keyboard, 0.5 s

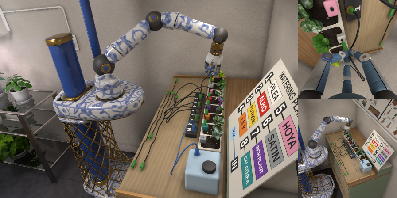R 295 517 1124, -5 93 36, -50 -33 80, 0, tips 0 -4 144, 6 3 148, -7 3 148. Base. Camera 661, -6 50 87, 99 11 0

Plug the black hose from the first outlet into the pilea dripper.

> d1 f10 w3 z22 thumb 0 -3 2 index 3 1 2 middle -2 1 4
